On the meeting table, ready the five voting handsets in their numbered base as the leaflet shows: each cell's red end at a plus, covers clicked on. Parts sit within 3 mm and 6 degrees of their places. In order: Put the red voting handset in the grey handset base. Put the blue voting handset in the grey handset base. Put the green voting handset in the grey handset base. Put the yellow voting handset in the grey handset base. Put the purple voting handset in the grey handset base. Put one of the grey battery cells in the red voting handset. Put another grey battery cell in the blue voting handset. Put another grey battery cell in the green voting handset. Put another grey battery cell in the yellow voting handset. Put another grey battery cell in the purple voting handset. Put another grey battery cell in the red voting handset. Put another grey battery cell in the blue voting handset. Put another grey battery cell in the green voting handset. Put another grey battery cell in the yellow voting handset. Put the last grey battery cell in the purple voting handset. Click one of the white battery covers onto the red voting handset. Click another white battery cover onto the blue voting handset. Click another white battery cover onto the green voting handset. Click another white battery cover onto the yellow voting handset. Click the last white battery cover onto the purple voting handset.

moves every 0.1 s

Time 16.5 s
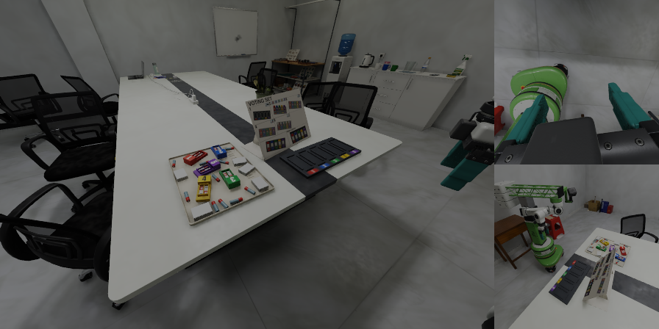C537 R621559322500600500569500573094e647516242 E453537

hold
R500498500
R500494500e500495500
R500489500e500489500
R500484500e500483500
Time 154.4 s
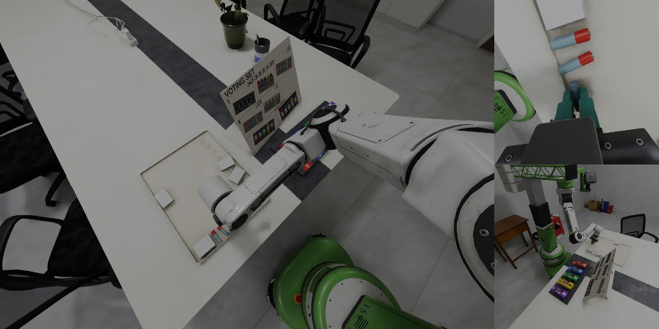C565 R490654265515596477444528578012e556581318 E458565

R508465509500504500500
R516458517500508500500
R528465528500512499500
R536477537500515499500
R541488542500516500500
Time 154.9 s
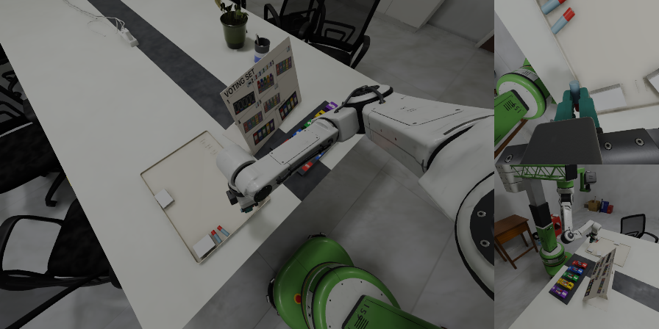C565 R503637279510596475461527588012e574572323 E458565

R542495543501517500500
R542498543501519499500
R542500544500520499500
R542500545500520500500
R542500544501520500500
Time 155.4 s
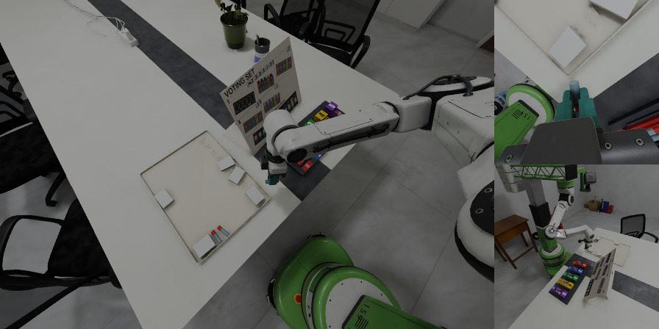C565 R526637302501596473495527596012e606560315 E458565

R542500544501521500500
R542500544501521500500
R542499545501521500500
R542499545501521499500
R542500544500521499500
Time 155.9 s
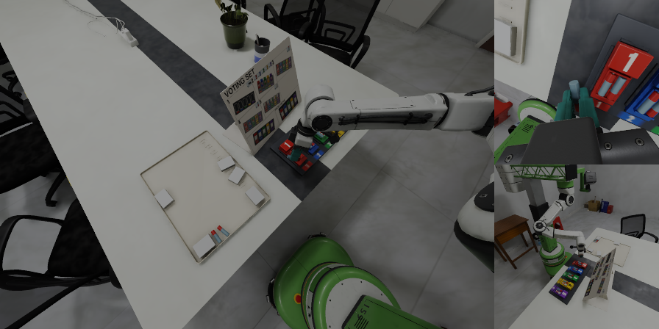C565 R548637326491597476532525591012e624552302 E458565

R542500544501520500500
R542500545501519500500
R542500545501519500500
R542500544501517500500
R542501543501516499500
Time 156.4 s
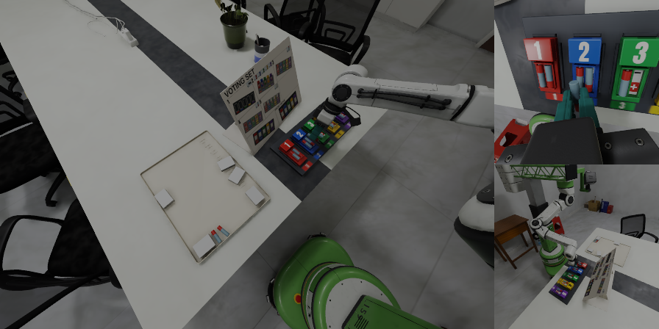C565 R571637350484597481561525575012e629549297 E458565

R541505542500514499500e495500507
R537509538500511500500e492501510
R525513527501507500500e492505508
R513515514e493507506
R504510505
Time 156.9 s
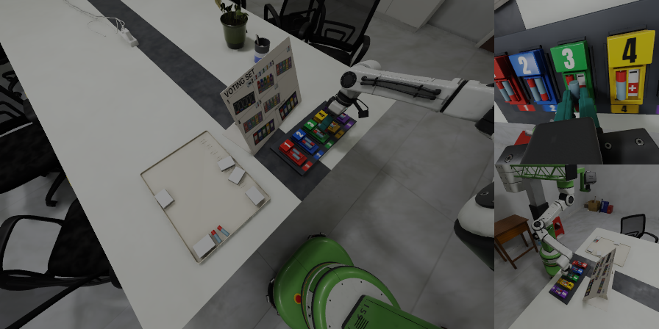C565 R585643364482597484571524566012e626551300 E458565

hold
R500500499
hold
R500500500
hold
R500502500
R500507500
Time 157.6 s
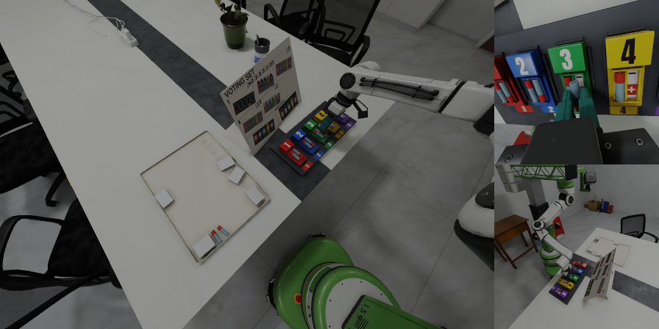C565 R585644364482597484571524566012e625552301 E458565

R499510500499500500500
R500510500
R500509500
R500507500
R499504500
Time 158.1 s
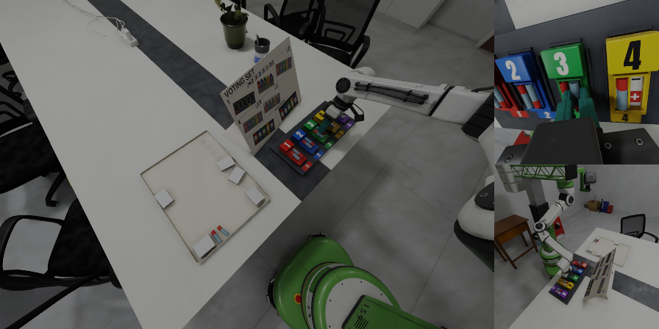C565 R585649364482597483571525566012e623555301 E458565

hold
hold
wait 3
R501500499
hold
hold
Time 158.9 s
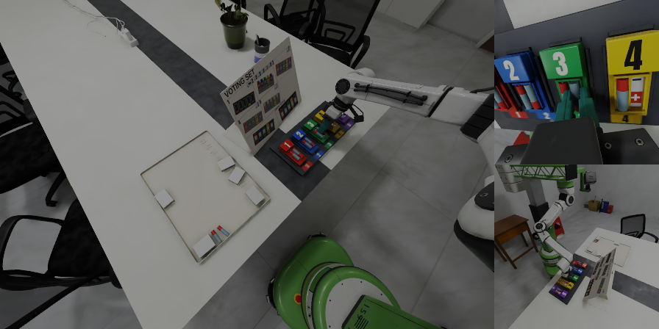C565 R585649364482597483571525566012e623555301 E458565

hold
R500499500500500500512
hold
hold
hold
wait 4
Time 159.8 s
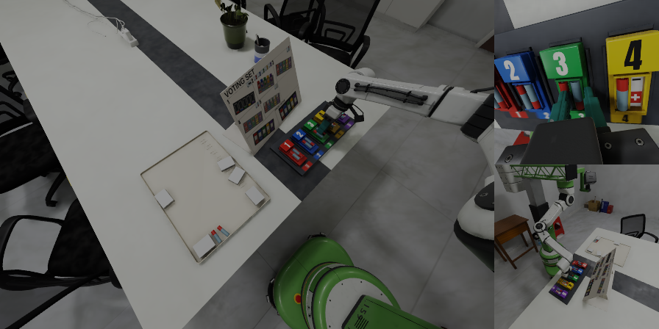C565 R585649364482597483571525566024e623555301 E458565

R498490498
R495479495
R484473484501496500500
R471475471501492499536e513485491
R462482461501488499500e510488493
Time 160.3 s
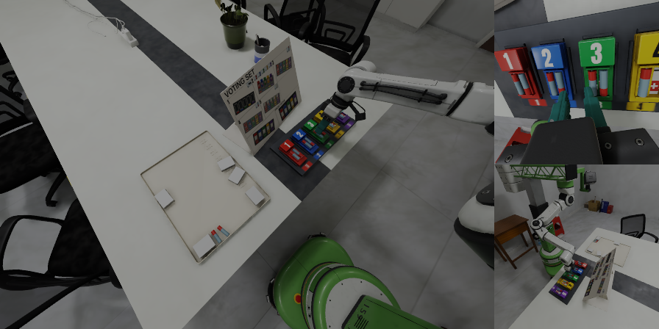C565 R576639355484597484566523572024e628550298 E458565

R458491457501486499500
R456497455501484499500
R456499456502483498500
R456500456502482498500
R456501456502482499500
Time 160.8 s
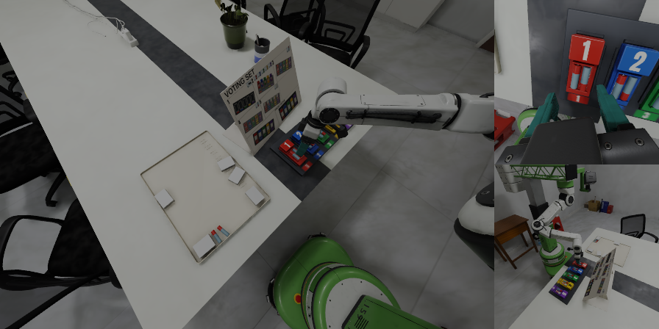C565 R553637332493598483541518589060e627551298 E458565

R456500456503481500500e484509515
R456500456503480499500
R456500456503479499500
R455500456503479500500
R456500457503479500500
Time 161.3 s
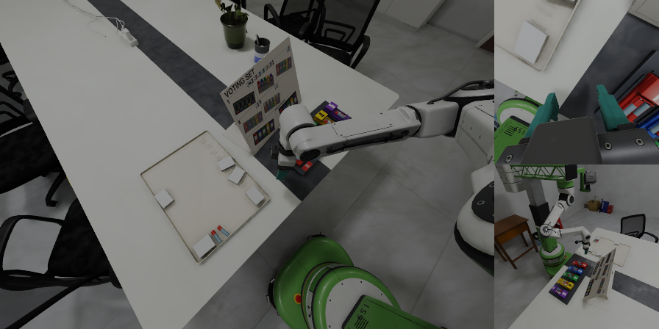C565 R529637308499599488505512599060e615558309 E458565

R456500457503479500500
R455500457503480500500
R455500456503480501500
R455500456503480501500
R456500456503481501500
